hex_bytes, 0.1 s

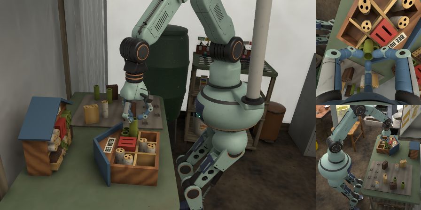R -58 433 786, 1 100 0, -99 1 -14, 23, tips 0 -20 132, 17 9 132, -17 9 132. Base. Camera 581, 3 43 90, 100 -7 0

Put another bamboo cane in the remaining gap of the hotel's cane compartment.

802808823800800800F1D800800800800800800800800800800800800
